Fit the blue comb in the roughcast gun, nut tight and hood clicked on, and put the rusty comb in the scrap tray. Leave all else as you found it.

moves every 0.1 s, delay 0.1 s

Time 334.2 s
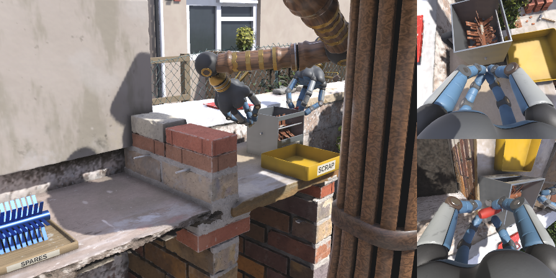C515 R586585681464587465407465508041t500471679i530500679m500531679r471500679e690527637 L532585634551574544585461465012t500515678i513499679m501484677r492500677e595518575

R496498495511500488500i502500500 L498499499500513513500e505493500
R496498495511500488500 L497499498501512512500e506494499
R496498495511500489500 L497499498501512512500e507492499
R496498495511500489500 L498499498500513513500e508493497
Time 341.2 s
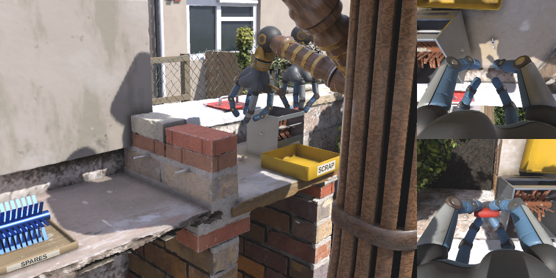C515 R584584680500600500400500501031t500473678i523497677m497524677r476504678e683513648 L530578635477594525494525403048t500534679i533500678m500466679r466500679e608545539

R505498503i490505495 L522477520494500495500e506467532
R505499504i490506495m506490495r512493494 L529487526492499492500
R504499504 L534495529491499491500
R504498504i490507495r512492494 L537499530490499490500
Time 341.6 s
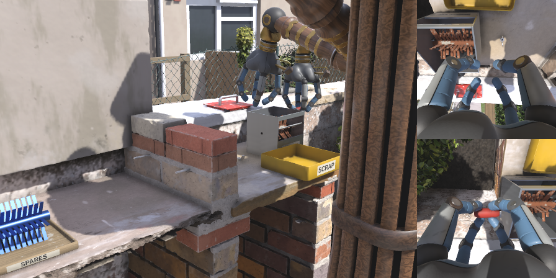C515 R587584682500600500400500501030t500473678i523497677m497523677r477504678e685512647 L542567646485598515497515401048t500534679i533500679m500466679r466500679e610528555

R505498503 L537499529490500490500e493464534
R505499503i490508495m506490495r512491494 L530498524493500492500e493469528
R505499503 L522499518495500494500
R505498503i490509495m507490495r513490494 L512499509497500496500
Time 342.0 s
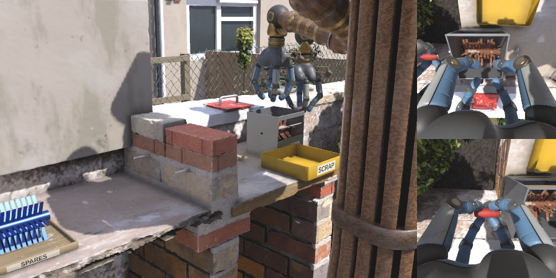C515 R589584684500600500400500501030t500474678i523497677m497523677r477504678e686512647 L556567657496600502499502400048t500534679i533500679m500466679r466500679e608517565

R505498503 L504499501
R504498502t500509496i490510495r513489494
R502498501 L500499498
R501499500
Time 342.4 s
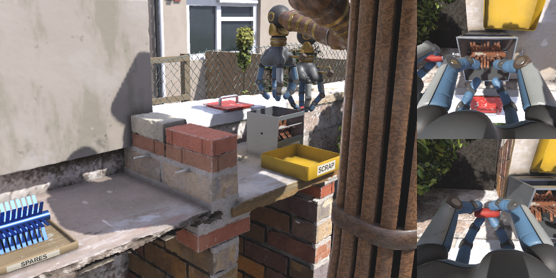C515 R591584686500600500400500501030t500474678i523498677m497523677r477504678e687512646 L559567659500600499499499400048t500534679i533500679m500466679r466500679e607514568

Ri490510495m509489495r513489493
hold
Rt500508496i491507496m507491495r511492494
Rt500503498i496504498m503496498r505496498
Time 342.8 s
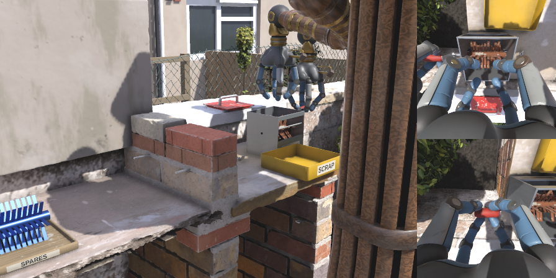C515 R592584687500600500400500501030t500474678i523498677m497523677r477504678e688512646 L560567660500600499499499400048t500534679i533500679m500466679r466500679e607514568

Rt500499500i500501500m499500500r499500500
Rt500499500i501500500m500501500
Rt500498500i502501500m501502500r498499500
Rt500498500i503501500m501502500r498499500
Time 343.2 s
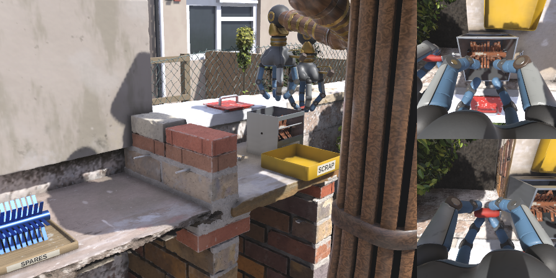C515 R591584687500600500400500501033t500472678i524497678m496525678r475505678e688512646 L560567660500600500499500400048t500534679i533500679m500466679r466500679e607514568

Rt500497500i503501500m501503500r497499500
Ri503501500
Rt500499500
Rt500501500
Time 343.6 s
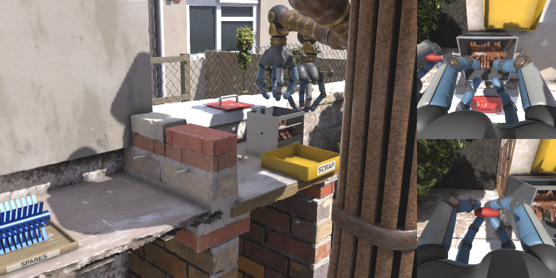C515 R591584687500600500400500501039t500469678i528498678m497528678r472504678e688512646 L559567660500600500499500400048t500534679i533500679m500466679r466500679e607514568

hold
Ri499500500
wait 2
L499507498
L499516498
L499524498501500499500
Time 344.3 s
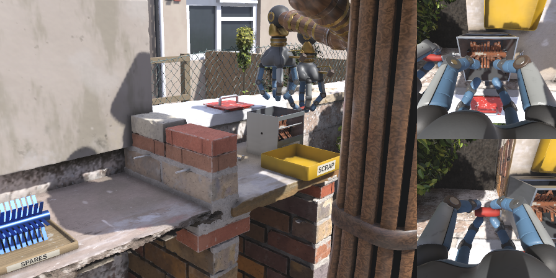C515 R591584687500600500400500501039t500470678i528498678m497528678r472504678e688512646 L559570659500600499499499400048t500534679i533500679m500466679r466500679e606516567

L499528497
L499527497e496511497
L500523498e496508498
L500519499e496507499
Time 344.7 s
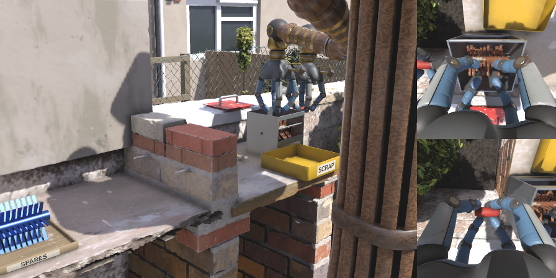C515 R591584687500600500400500501039t500470678i528498678m497528678r472504678e688512646 L559580659501600500499500400048t500534679i533500679m500466679r466500679e605520566

L499517498e496507499
L499513498e496505500
L500508498
L500503499
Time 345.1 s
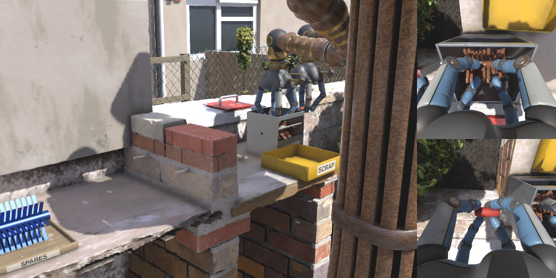C515 R591584687500600500400500501039t500470678i528498678m497528678r472504678e688512646 L559589659501600500499500400048t500534679i533500679m500466679r466500679e604524564

hold
hold
Lt500497500i498500500m500502500r503500500
Lt500495500i496500500m500504500r505500500
Lt500495500i496500500m500504500r505500500
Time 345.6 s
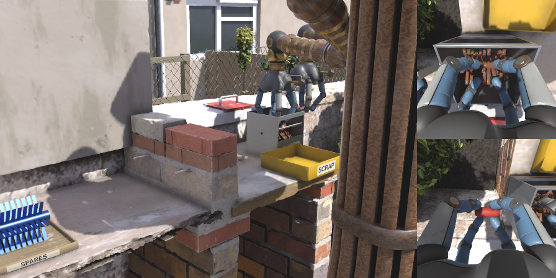C515 R591584687500600500400500501039t500470678i528498678m497528678r472504678e688512646 L559589659501600500499500400046t500532679i532500679m500467679r467500679e604524564

Lt500495500i495500500m500505500r505500500
Lt500495500i495500500m500505500r505500500
Lt500495500i495500500m500505500r505500500
Lt500495500i495500500m500505500r506500500
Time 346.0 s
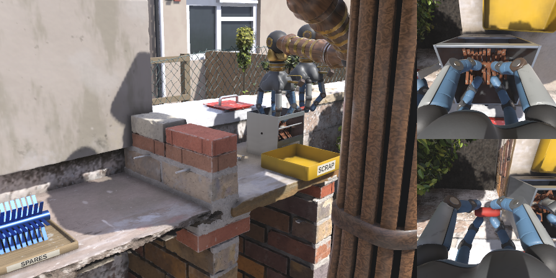C515 R591584687500600500400500501039t500470678i528498678m497528678r472504678e688512646 L559589659501600500499500400033t500526679i527500679m500473679r473500679e604524564

Ri502500500m500501500r499499500 Lt500495500i495500500m500505500r506500500
Rt500499500i503501500m501503500r497498500 Lt500495500i495500500m500505500r506500500
Ri504502501m502503501r496498501 Lt500500499i495500500m500505500r506500500
Rt500498500m502503501r497498500 Lt500501500i495500500m500505500r506500500
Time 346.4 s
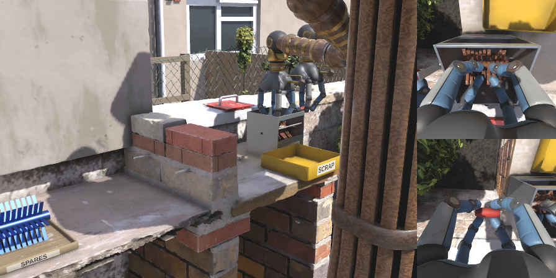C515 R591584687500600500400500501041t500469678i530498678m498529678r470502678e688512646 L559589659501600500499500400022t500520679i521500679m500478679r480500679e604524564

Rm502502501 Li495500500m500505500r506500500
Rr499499500 Li499499499m500506499r507500499
Li500499499m500506500r507500499
Lm500505499r507500499
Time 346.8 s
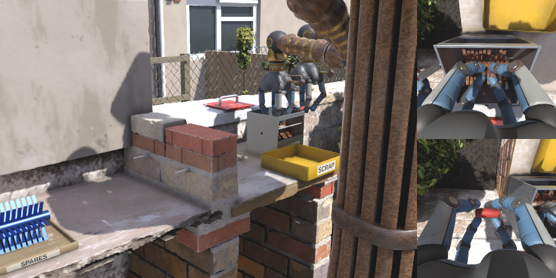C515 R591584687500600500400500501044t500468678i531500679m500532679r468501678e688512646 L559589659501600500499500400018t500522679i518501679m500484679r487500679e604524564

Lm500505500r506500500
Lm500506500
Lr503500499
Lt500498499i498499499m499503498r505499497
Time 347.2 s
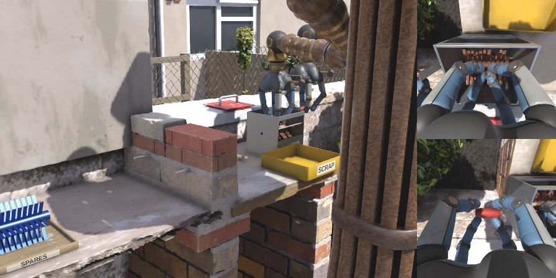C515 R591584687500600500400500501044t500468678i531500679m500532679r468501679e687512646 L559589659501600500499500400015t500522679i519501679m501487680r491501681e604524564

Lt500492497i490499495m499511493r513499493
Lt500487493i482499490m499518487r521499487
Lt500486492i478499487m498523485r525499483
L500499498i482498489
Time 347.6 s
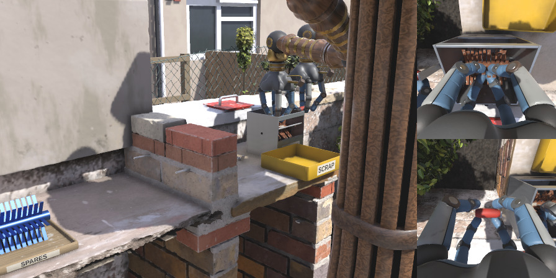C515 R591584687500600500400500501044t500468678i531500679m500532679r468501679e687512646 L559589659501600500499500400007t500517677i514503677m502490679r493501680e604524564

Li485495492
Rt500497500i504500500m500504500r496499500 Li487494492
Rt500491500i510500500m500510500r491499500 Lt500494497i493493496m497515491r518500489
Rt500486500i515500500m500515500r486500500
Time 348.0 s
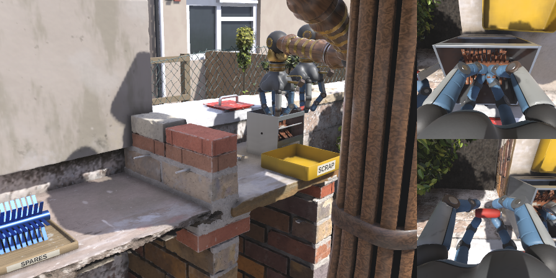C515 R591584687500600500400500501048t500466678i533500679m500534679r466500679e688512646 L559590659501600500499500400006t500516677i513504676m503490678r493501679e604524564

Rt500484500i517500500m500516500r484500500 Lr518501488
Li493492496r519501488
hold
Rm500503500
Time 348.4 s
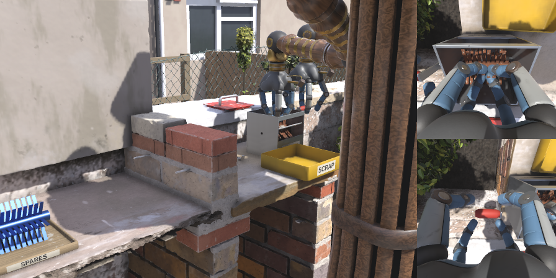C515 R591584687500600500400500501080t500450678i550500679m500549679r451500679e688512646 L559590659501600500499500400007t500517677i513504676m502490679r493501680e604524564

hold
R499499499500501500500
R496498498500507500500 Lt499493496i493491496r519502487
R494498498500514499500
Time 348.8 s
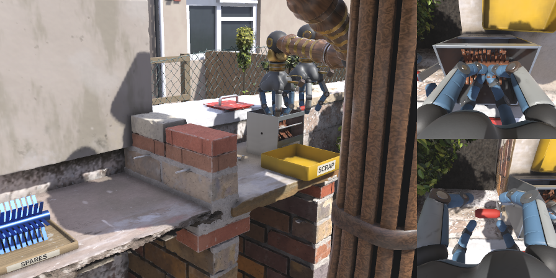C515 R591584686500600499400500506084t500448678i552500679m500552679r449500679e687512646 L559590659501600500499500400007t500517677i513503676m502490679r493501679e604524564

R496498498500517499500e494504502 Lt499494496i493490496r520503487
R498499499500517500500e498504500
R500499499500516500500
R500499499500516500500
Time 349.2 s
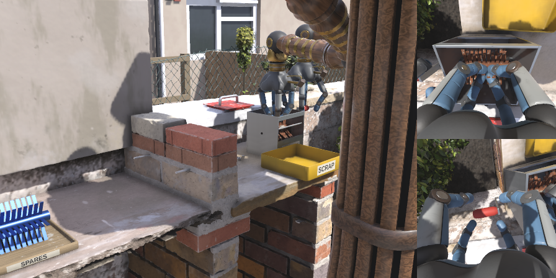C515 R590584686500600499405501532084t500448678i552500679m500552679r449500679e685514646 L559590659501600500499501400007t500517677i513503676m502490679r493501679e604524564

R500499498500517499500 Lt499494497i494490496r520504487
R500499498500517499500
R499499499500516500500 Lt499494497r521504487
R500499499500516500500 Lt499494497
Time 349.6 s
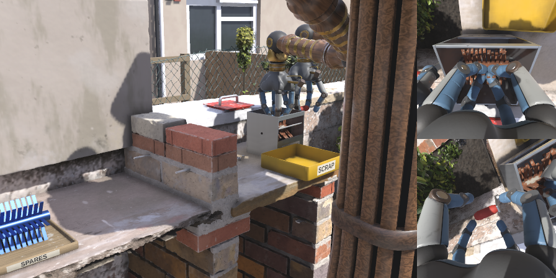C515 R590584686501600499417501555084t500448678i552500679m500552679r449500679e685518645 L559590659501600501499501400007t500517677i514503676m502490679r493501679e604524564

R500499498501517499500e497504499 Lt499494497
R499499498501516499500 Lt498494496
R499499498500509500500 Lt498494496r521505486
Lt498494497
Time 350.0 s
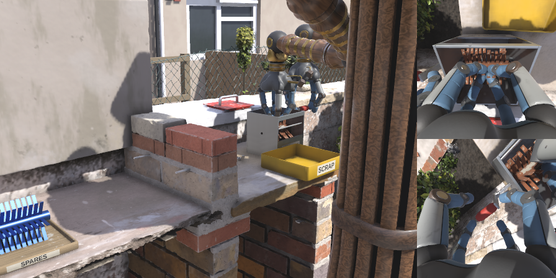C515 R590584686501600499430501572084t500448678i552500679m500552679r449500679e684520645 L559590659501600500499501400007t500517677i514503676m502490679r493501679e604524564

Lt498494497
R500499499 Lt498494497
Lt498494497
Rt500501500i498500500m500497500r502500500 Lt498494497
R499498496501500500500t500504500i496500500m500496500r504500500 Lt498494497
R498498493502500501500i496500500m500495500r504500500 Lt498494497i493490497
